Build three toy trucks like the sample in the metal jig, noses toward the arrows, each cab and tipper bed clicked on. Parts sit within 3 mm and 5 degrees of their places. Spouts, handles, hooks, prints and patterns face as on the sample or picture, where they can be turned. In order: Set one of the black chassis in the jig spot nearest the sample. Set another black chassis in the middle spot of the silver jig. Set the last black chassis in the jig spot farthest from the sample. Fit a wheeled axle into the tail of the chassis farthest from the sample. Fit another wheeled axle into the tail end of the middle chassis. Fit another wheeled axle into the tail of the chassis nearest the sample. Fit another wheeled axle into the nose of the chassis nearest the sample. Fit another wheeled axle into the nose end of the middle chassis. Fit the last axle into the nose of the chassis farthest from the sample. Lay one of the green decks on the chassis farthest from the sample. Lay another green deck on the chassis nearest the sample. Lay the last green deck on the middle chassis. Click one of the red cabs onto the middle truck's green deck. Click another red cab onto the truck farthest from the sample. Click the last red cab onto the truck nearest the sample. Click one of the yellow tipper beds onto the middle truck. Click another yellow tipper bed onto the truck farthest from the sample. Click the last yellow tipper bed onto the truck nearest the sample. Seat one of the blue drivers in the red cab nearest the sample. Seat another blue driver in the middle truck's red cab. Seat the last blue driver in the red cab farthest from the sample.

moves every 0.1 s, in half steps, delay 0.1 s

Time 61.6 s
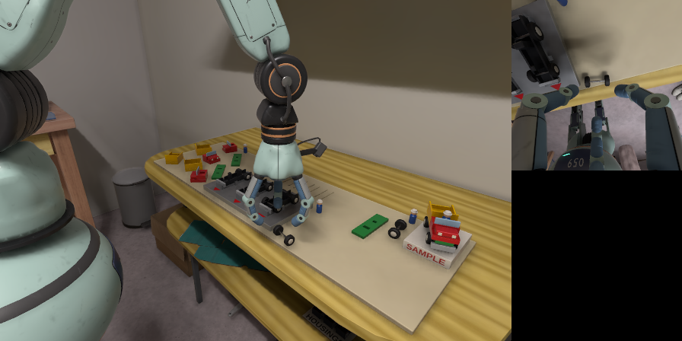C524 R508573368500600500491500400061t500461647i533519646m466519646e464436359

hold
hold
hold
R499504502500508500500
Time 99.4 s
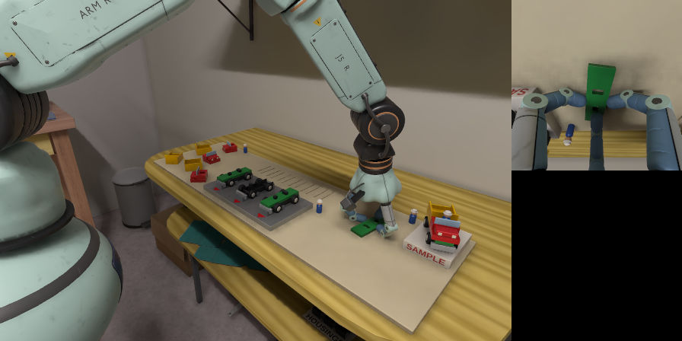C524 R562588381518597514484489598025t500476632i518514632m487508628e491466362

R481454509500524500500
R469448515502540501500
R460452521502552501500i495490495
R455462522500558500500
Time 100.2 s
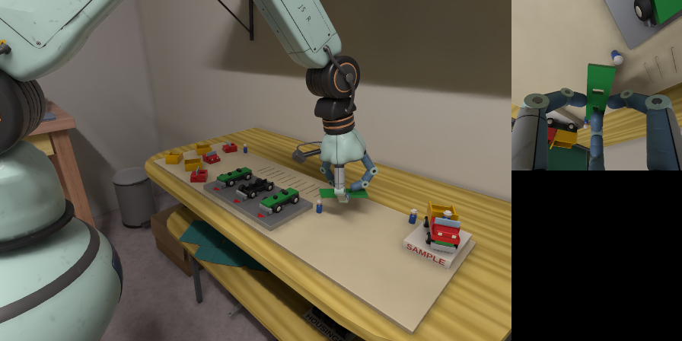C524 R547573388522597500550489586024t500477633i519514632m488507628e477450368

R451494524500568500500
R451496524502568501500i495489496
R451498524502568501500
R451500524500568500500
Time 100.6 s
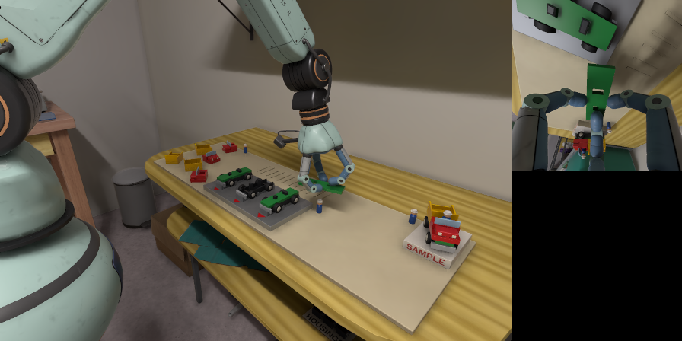C524 R536571393520597489585488551024t500477633i519513633m488507628e471447373

R452502525499566502500
R451502526502566501500
R451500524502568501500
R449500522500568500500
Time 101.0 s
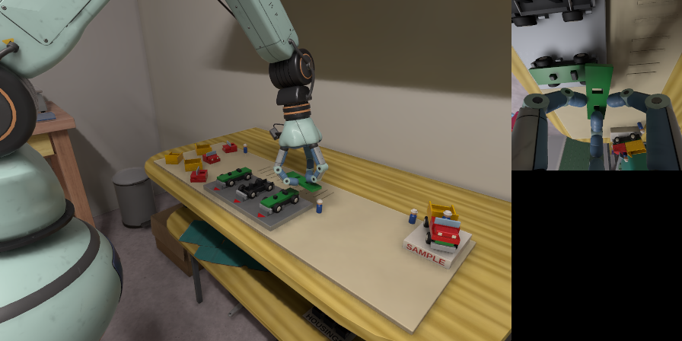C524 R525572398512597481599488504025t500477633i520513633m488507628e468447378

R451500524500566500500
R451500524502568501500
R452500522500568503500
R452502522500566503500
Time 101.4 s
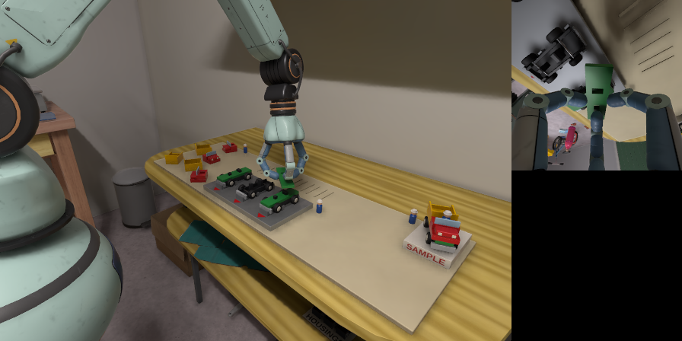C524 R514571403501597478589488455025t500477633i520513633m488507628e466447382

R451502524500566500500
R452500522500566500500
R452500522502564501500
R456502520502560501500
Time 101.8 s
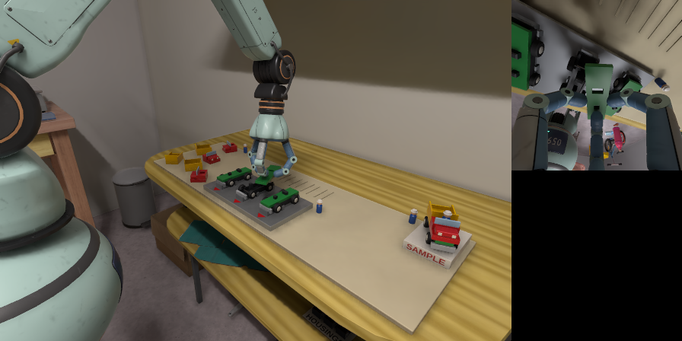C524 R503572408490597479557488418025t500477633i520513633m488507628e464447384

R465506514500548500500
R476512510500534500500
R488514506502518501500
R496512502502506501500
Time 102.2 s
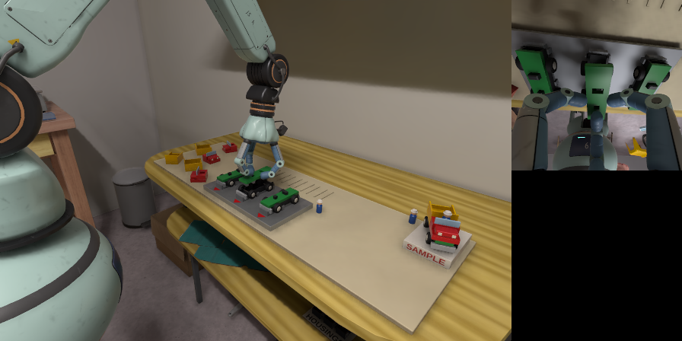C524 R496573411484597484528488405025t500477633i520513633m488507628e463447384

hold
hold
hold
R500502500499502502500
R496504499496506502500
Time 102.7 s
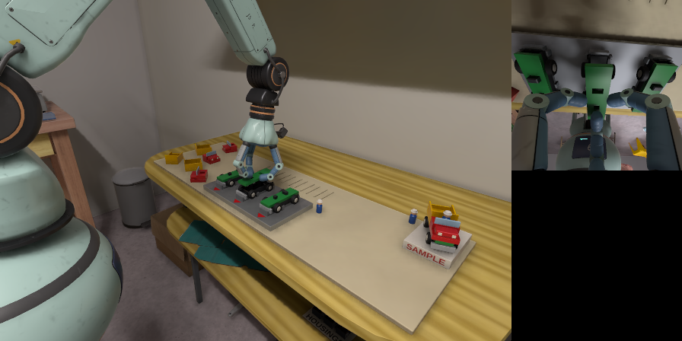C524 R496575412484597484527489404025t500477633i520513633m488507628e463447385

R496506499496506502500
R497508500
R500510500
R500512500
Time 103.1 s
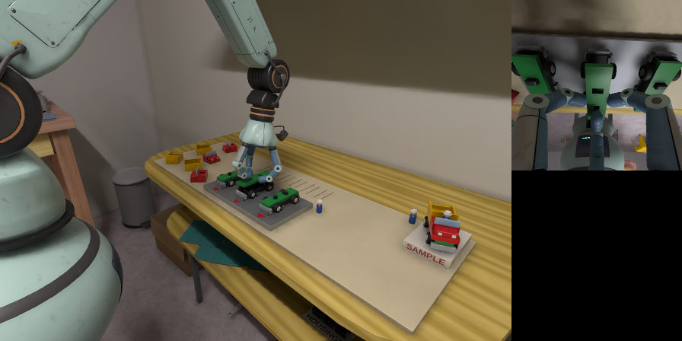C524 R495576412482597483524487404025t500477633i520513633m488507628e464449386

R500512500
R500512500
R500510500
R500510500
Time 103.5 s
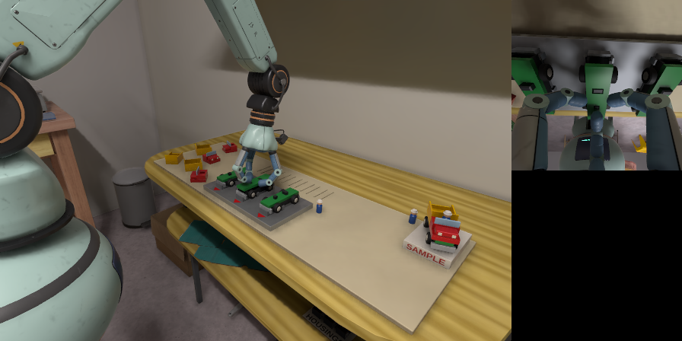C524 R495578412482597483524487404025t500477633i520513633m488507628e465450387

R500508500
Rt500506497i493489494
hold
Rm499501503
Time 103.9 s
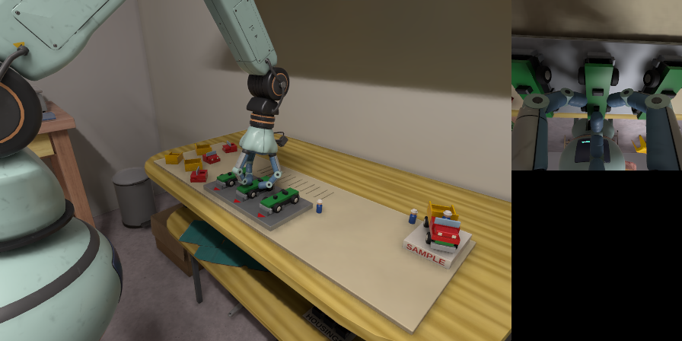C524 R495580412482597483524487404024t500477633i520513633m489507627e466451387

hold
hold
R500502500t500506497i493493495
R500500500t500502499i497496498m500500501
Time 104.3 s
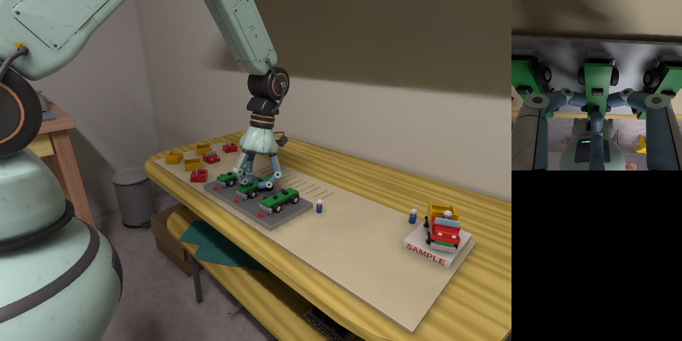C524 R495580412482597483524487404024t500476634i520512633m489506627e466451387

R500498500t500499500i501500500m499500500
R498496499t500497500i503501500m497501500
R498482499t500495500i505503500m496503500
R500466500t500493499i507504499m490506502
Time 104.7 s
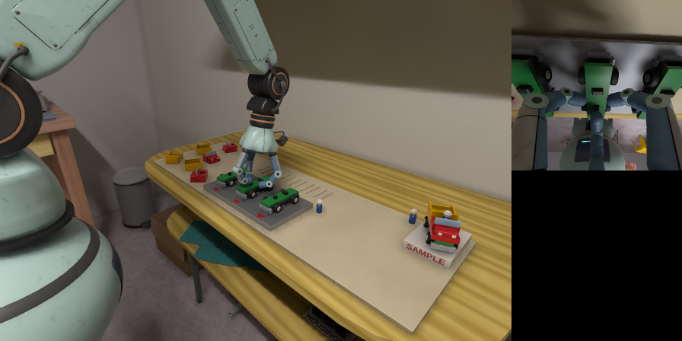C524 R495579411482597483524487404026t500475634i521513634m488507627e465451387

R500460500t500496499i504502499m490506503
R501464498m491505504
R500478500i500499500m494503503
Rt500501500
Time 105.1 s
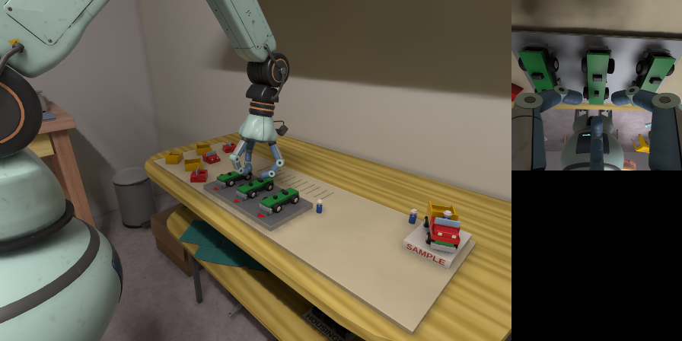C524 R495571411482597483524488404042t500469633i526516633m478513630e462446384

Rm498501501
hold
Rm499501501
Rt500494505i505503505m494504506
Rt500478514i519511514m480511514
Rt500463515i530518515m469518515
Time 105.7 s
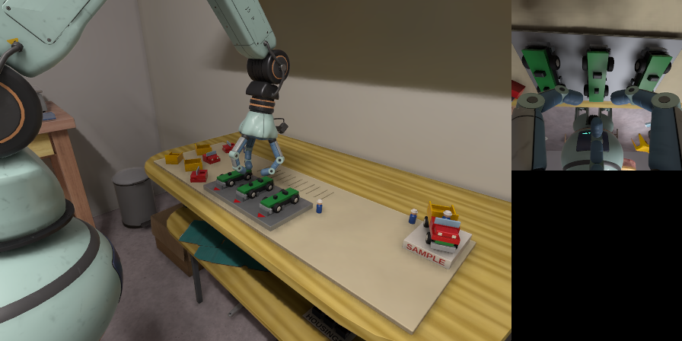C524 R495571411482597483524487404046t500469634i527515634m473515634e462446384

Rt500456508i534520509m465520509
Ri524514502m476514502
Rt500484498i516509498m484509498
Rt500495498
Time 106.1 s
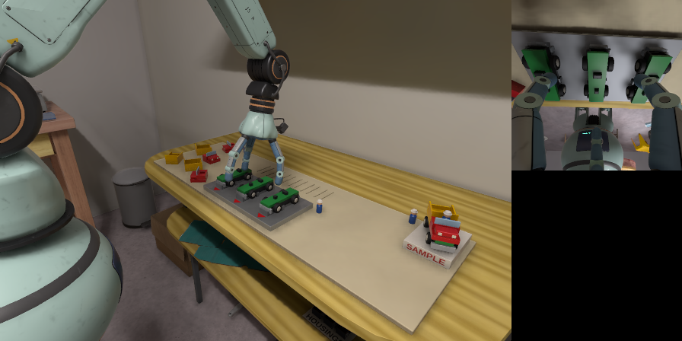C524 R495571411482597483524487404133t500423648i563536649m436537649e462446384

hold
R500498500t500505499i496498499m504498499
R499492504t500515500i490495500m510494500
R498484513500502500500i491495499
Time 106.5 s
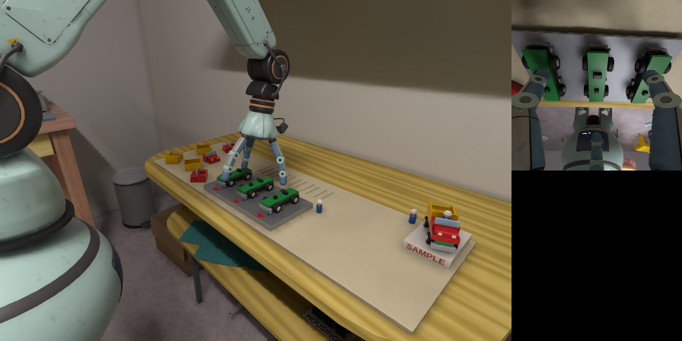C524 R495570411482597483524487404142t500420647i569540647m430540647e462446384

R491484536501504498500t500510500i491495500m509495500
R485490558504504495500t500505500i491495500m509495500
R482498573505506496500t500504500i490494500m509495500
R481500580505506496500t500504500i491494500m509495500
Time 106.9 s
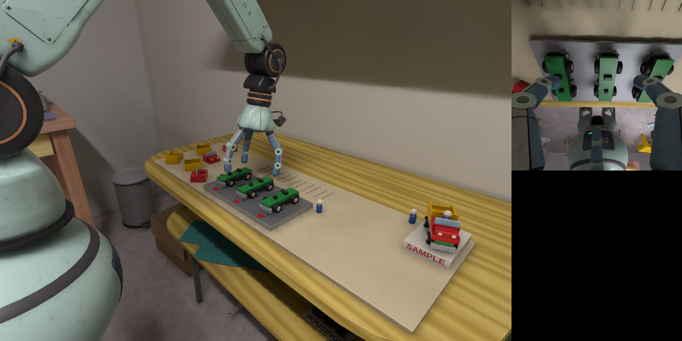C524 R494568419483597484522488403115t500435647i557533647m443533647e460445386

R481500585505506496500t500506500i491494500m509495500
R479500584506508495500t500507500i490494500m509495500
R479500584505508494500t500508500i490495500m509495500
R479500584505506494500t500508500i490494500m510495500
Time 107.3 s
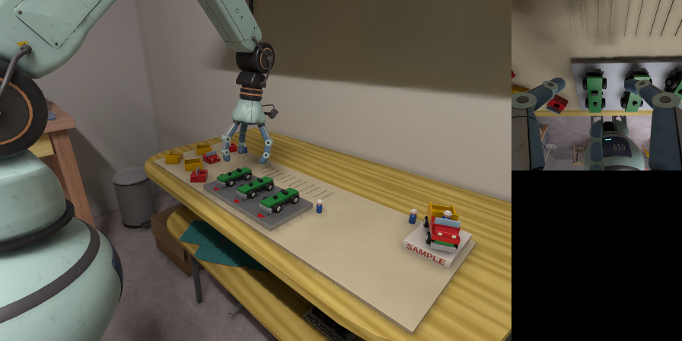C524 R490568437486598488516491402093t500441647i545526647m454527647e457449393

R480500582505506496500t500508500i490494500m510494500
R480500582505506496500t500508500i489494500m510494500
R480500582506506495500t500511500i489494500m511494500
R480500582505506494500t500512500i489494500m511493500
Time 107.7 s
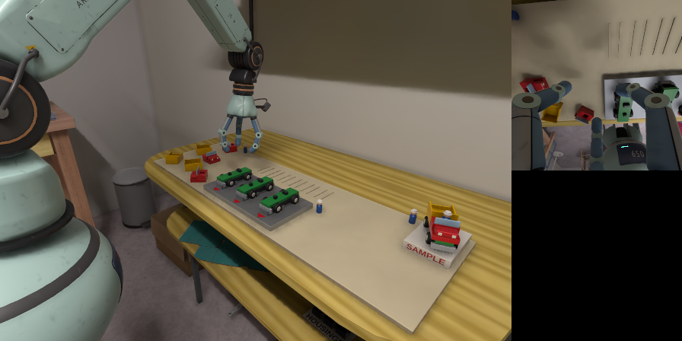C524 R486568455489599492511493401069t500451647i534519647m465520647e454455401

R479500584505508494500t500512500i489494500m512493500
R479500584506508495500t500513499i489493499m512493499
R479500584506506495500t500513499i489494499m512493499
R480500582504506495500t500513500i495497500m506497500
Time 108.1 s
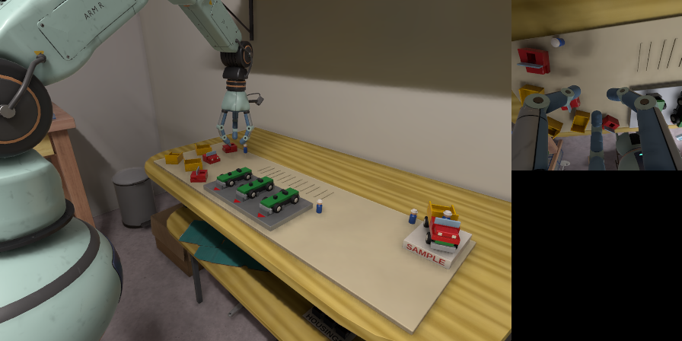C524 R481568473493600495506495400039t500466647i521512647m478512647e451462409

R480500582504506495500t500511500i496498500m505497500
R480502582506506495500t500506500i499499499m502499499
R483506574506506495500t500503498i492495497m508495497
R484510563504506495500t500504500i499499500m501499500
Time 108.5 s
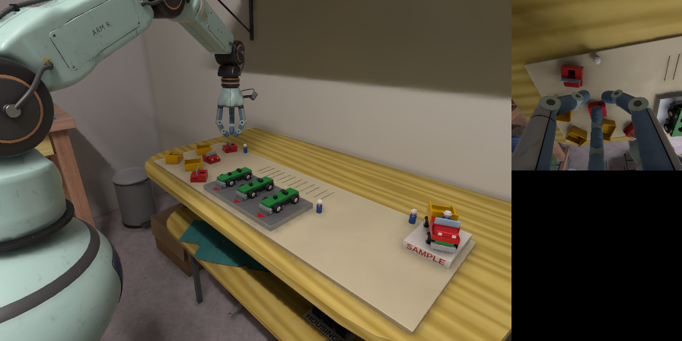C524 R477568492497600498501498400019t500480646i514508646m486508647e448474418

R489516546t500505499i495497498m506497498
R493516527501502498500t500510496i490494494m511494493
R497514510t500501500i499500500m501500500
R500508503t500498502i505503503m494503503
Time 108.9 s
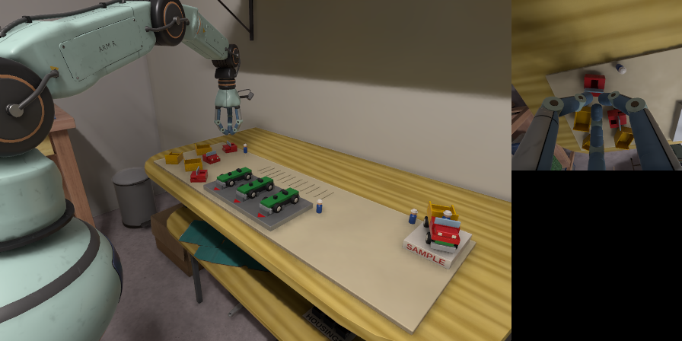C524 R475571502499600499498499400005t500486645i508504644m493504644e446485424

R502506501
hold
hold
Rm499501500
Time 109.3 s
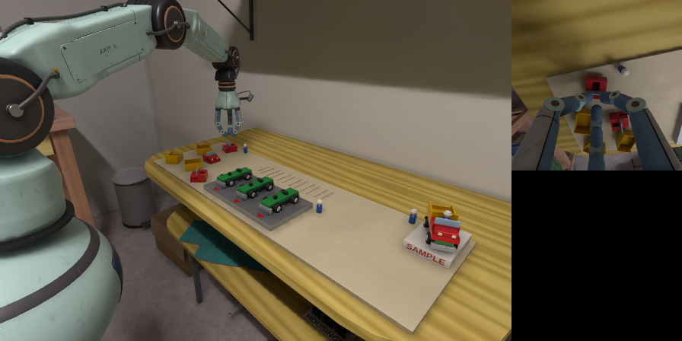C524 R475572502500600500498500400014t500484647i513507647m487507647e446487424

R498502499
R497512500
R494524501501498498500
R494534501
R497534500
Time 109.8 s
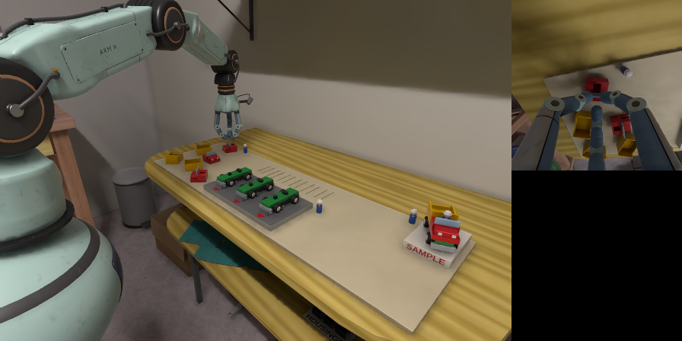C524 R474575502500600500499500400015t500484647i513507647m486508646e445487424

R500524500
R500514500
R500508500
hold
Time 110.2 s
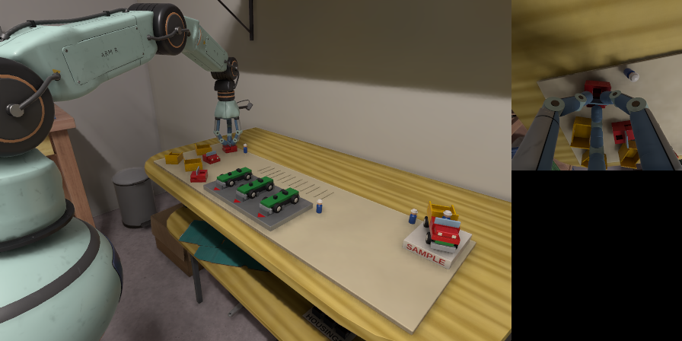C524 R474580502500600500499500400015t500484647i513507647m486508646e445490425

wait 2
Rt500505500i496498500m504498500
hold
Rt500505500i495498500m504498500
Rt500506500i495497500m504497500
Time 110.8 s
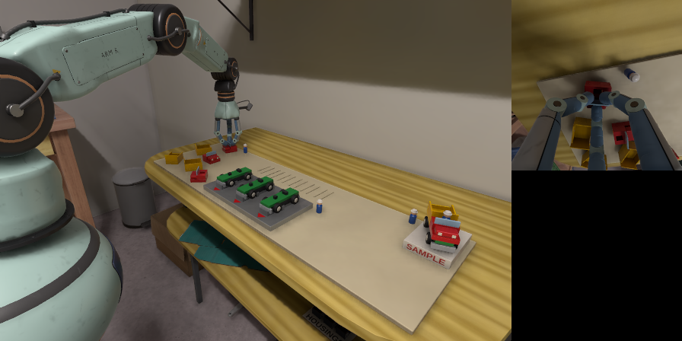C524 R474580503500600500499500400009t500487647i511506647m489507647e445490425

Rt500506500i495497500m500499500
Rt500507499i495497499
Rt500505497i495497497m506496497
Rt500510494i488493492m514492492
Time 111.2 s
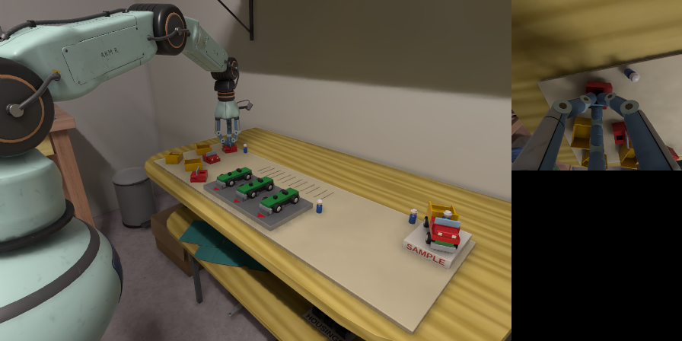C524 R474580503500600500499500400004t500491648i507504648m489506647e445490425

Rt500515490i482489486m521488486
Rt500516490i481489485m521487485
R501488496
R502466487
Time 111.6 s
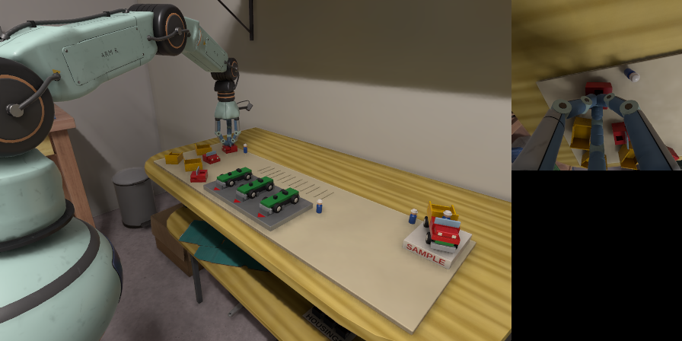C524 R474580502500600500499500400000t500493646i505503646m491506646e445490425

R508450461500498500500m520488486
R516442423500496500500
R523448393499494502500
R525460377499492502500
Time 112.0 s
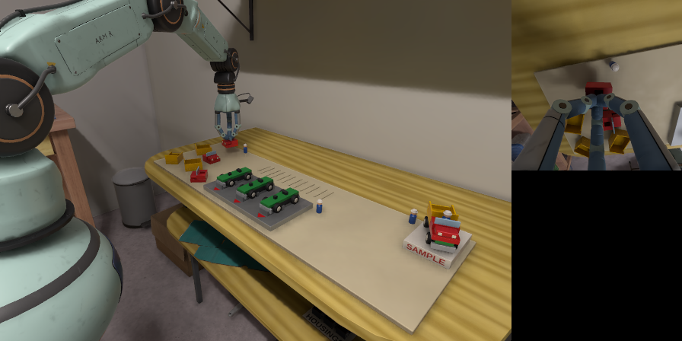C524 R476571494500600500500500400000t500493646i505503646m491506646e446474419

R527476374499492502500
R527484371498492499500
R526492373498492499500
R526496373497492500500
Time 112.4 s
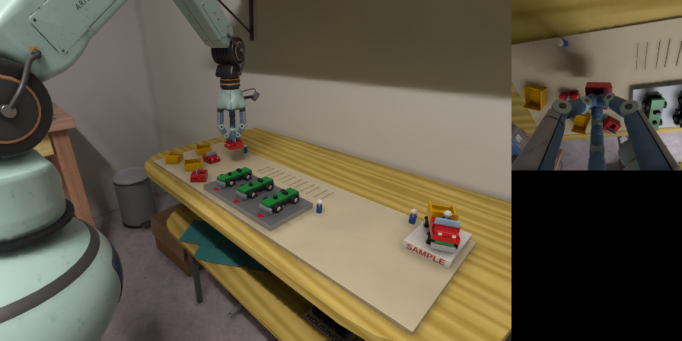C524 R481565467500600501506501400000t500493646i505503646m491506646e449452403

R528500372497492500500
R528500372497492500500
R527500374497492500500
R527500371497492500500
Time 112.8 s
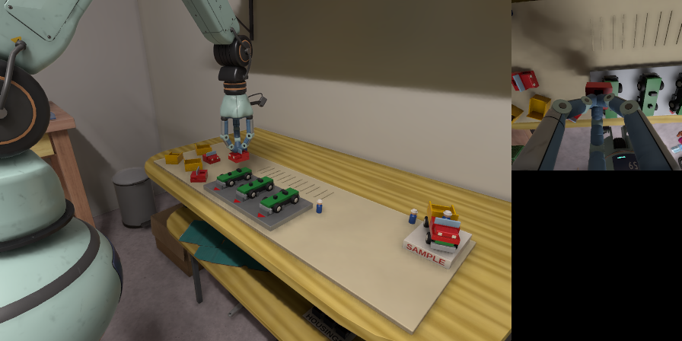C524 R487565439500600501512501401000t500493646i505503646m491506646e450441388

R523500383500492500500
R520500401500494500500
R515504432497496500500
R509510467
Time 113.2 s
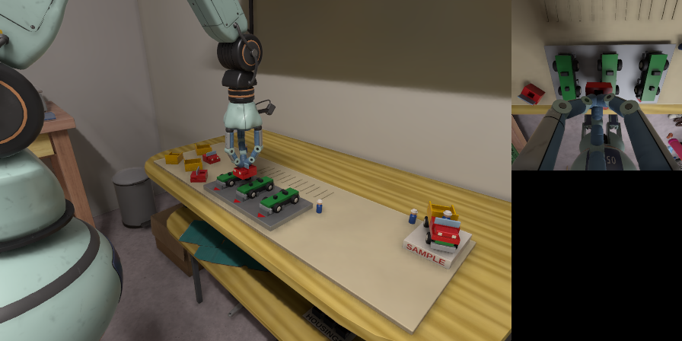C524 R491565414500600501518501402000t500493646i505503646m491506646e451435376

R504510488
hold
hold
hold
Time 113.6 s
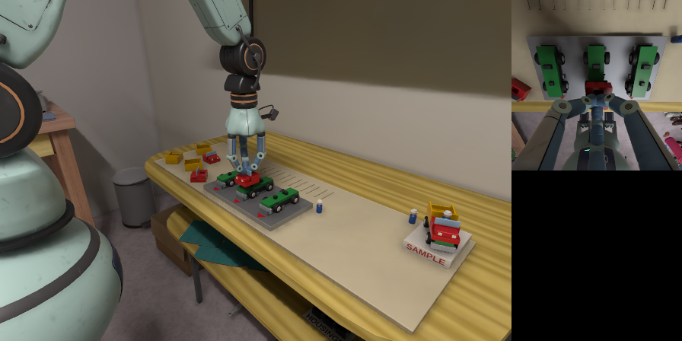C524 R492566409500600500518500402000t500493646i505503646m491506646e452435375

R499502504500498500500
R499506509
R498512506500498500500
R499518502
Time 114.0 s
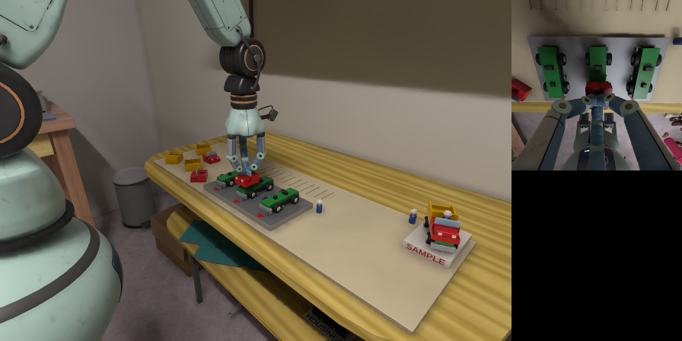C524 R492567410500600500519500402000t500493646i505503646m491506646e452435375

R500516500
R500508500
hold
hold
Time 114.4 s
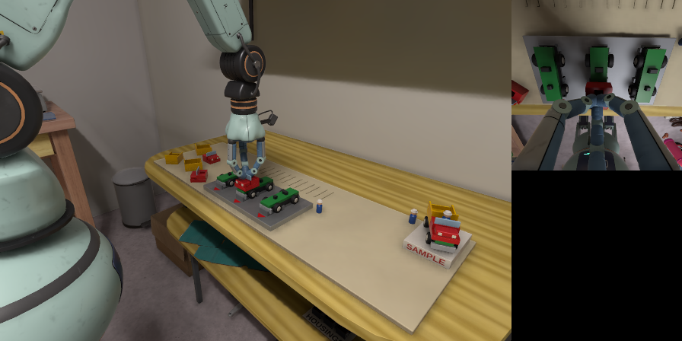C524 R492570410499600500520500402000t500493646i505503646m491506646e454436377

hold
R500506500
R500512500
R500514500
R500518500
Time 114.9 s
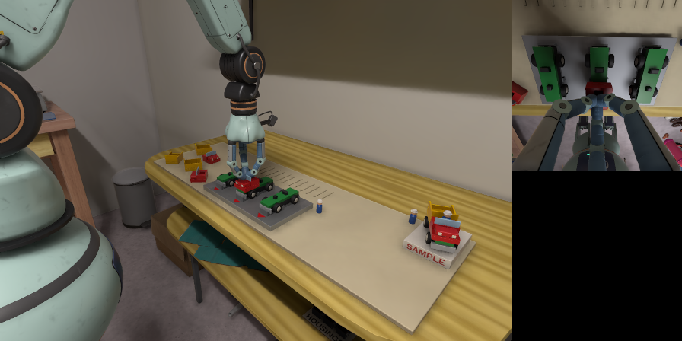C524 R492570410500600500520500402000t500493646i505503646m491506646e454437377

R500522500500500500500i482489487
R500526500
hold
hold
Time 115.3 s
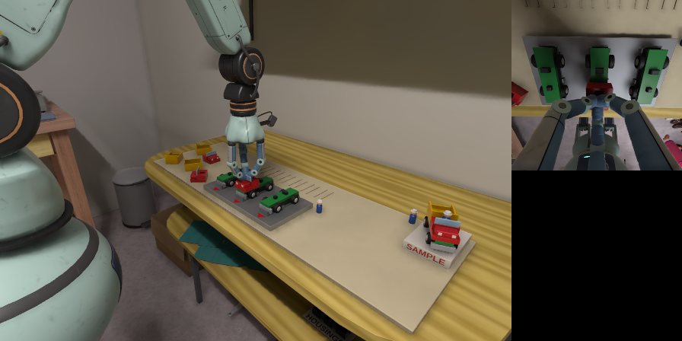C524 R492571410500600501520501402000t500494645i505504645m492506646e454437377

R503514500t500512493i484490489m518488488
R502504501t500503497i494496495m509494494
R502498501t500493500i505503500m498500499
R502494501t500491501i509505501m494502500
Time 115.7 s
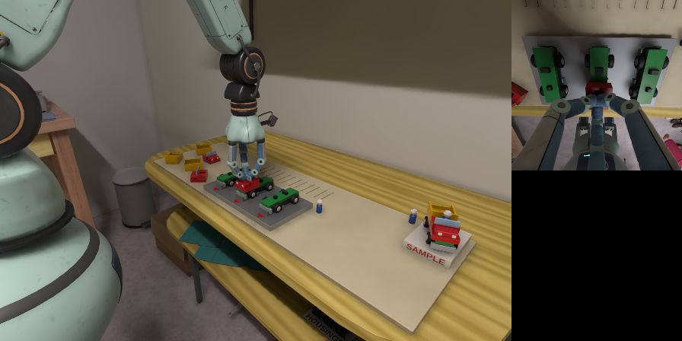C524 R492570410500600500520500402001t500492645i506503645m491506646e454437377

Rt500491502i509506502m494503501
Rm495502501
Rt500498501i502502501m498501501
hold
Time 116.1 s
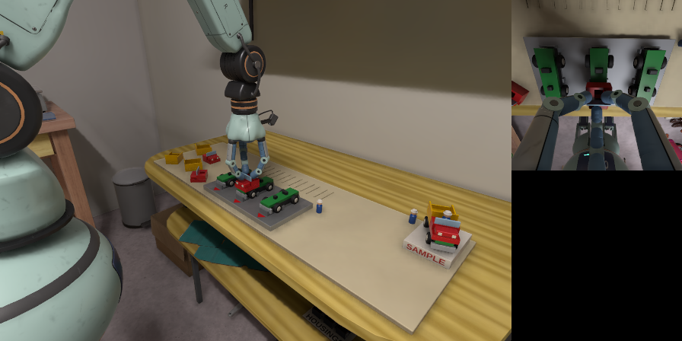C524 R493570410500600500520500402018t500483647i515509647m485508647e454437377

R500496500t500502500i499499500m501500500
R500478500t500505498i495497497m506497497
R496462502500496500500t500501500i499499500m502499500
R476464520500474500500
R453476540500450500500
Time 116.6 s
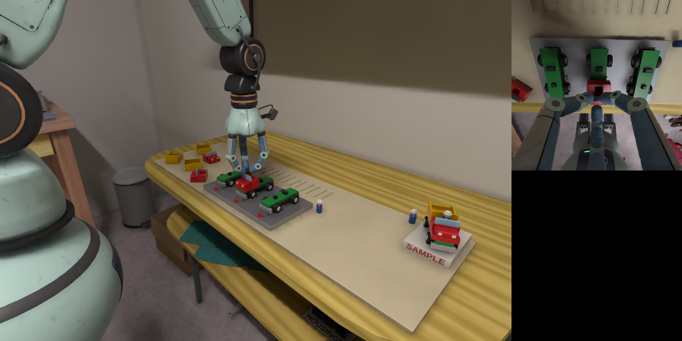C524 R492565410500600500521500402012t500486646i512507645m488507646e451434375

R442490552498436499500
R440498555500432500500
R437500556499430502500
R437500556500430500500
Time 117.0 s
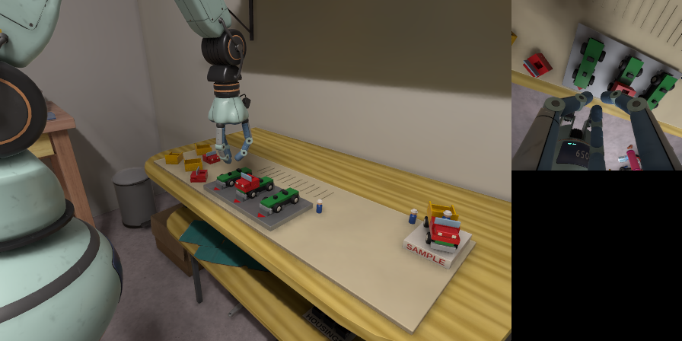C524 R481562421500600500560500420015t500484647i513508647m487508647e445433378

R438502554502432501500
R438506554502432501500
R438514554500432500500
R441524551499436502500
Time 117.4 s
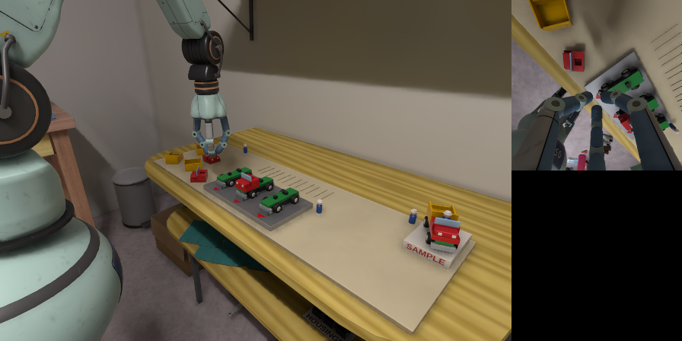C524 R468563433501600500592500461015t500484647i513508647m487508647e441434383

R453532540500448503500
R467538528502464501500
R485530514502482501500
R495520504
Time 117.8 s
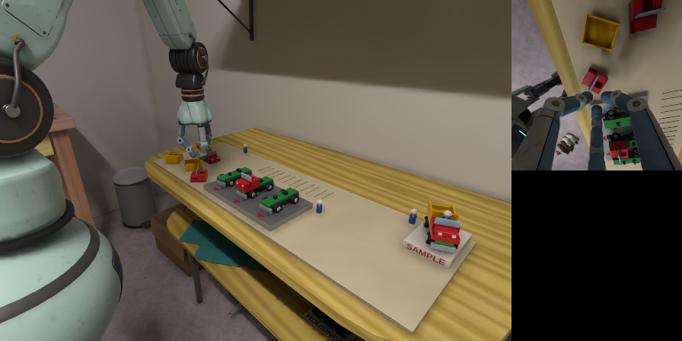C524 R458569442500600500600500500015t500484647i513508647m487508647e439438391

R500510500
hold
hold
R498512499500502500500
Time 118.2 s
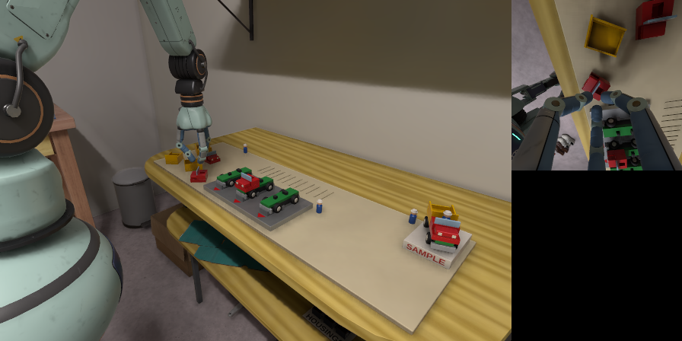C524 R457572442500600500600500502015t500484647i513508647m487508647e439440393

R497526498500506500500
R497534498
R498534499
R498526499
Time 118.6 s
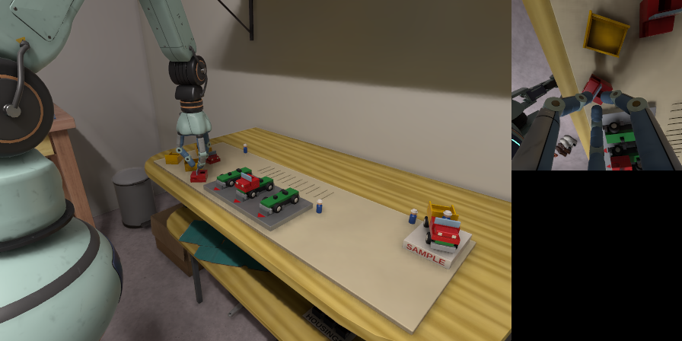C524 R456576442500600500600500500015t500484647i513508647m487508647e440442396

R500516500
hold
hold
hold
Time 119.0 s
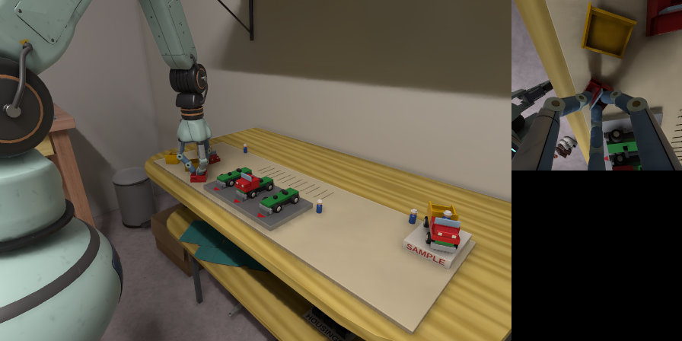C524 R456580442500600500600500500015t500484647i514508647m487507647e441444398

Rt500506500i495497500m505497500
hold
Rt500506500i495497500
Rt500504499i495497499m506497499
Rt500501499i494497499m501499499
Ri494496499
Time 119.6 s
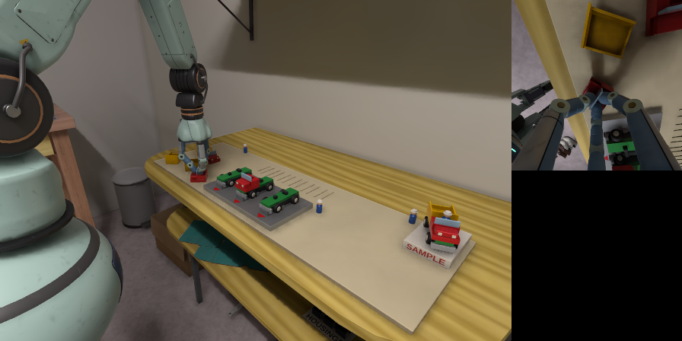C524 R456580442500600500600500500006t500489648i510506648m491505648e441444398

Rt500506497i494496496m507496496
Rt500513494i488493492m515492492
Rt500518490i482489486m521488486
Rt500518490i481488486
R503488500500498500500m517488487
